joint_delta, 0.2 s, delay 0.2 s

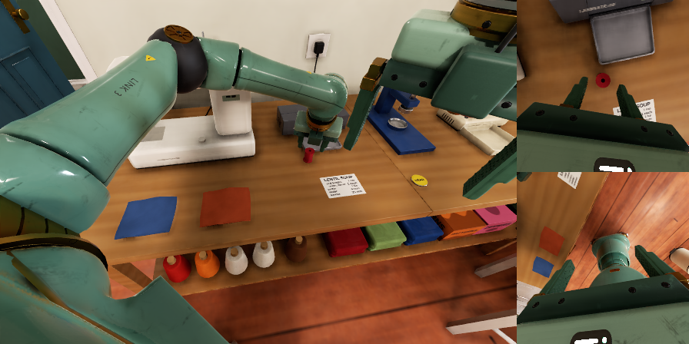R joints 139 11 -92 95 -91 112 -132, 412 13 329, -1 0 -100, 0 -100 0, 110. L joints 111 26 -114 77 102 -78 97, 670 204 72, 32 14 -94, 35 -94 -2, 54. Torso joints 216. Camera 186 47 488, 54 39 -74, 59 -81 0

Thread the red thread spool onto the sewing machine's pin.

L469494504469475529475500
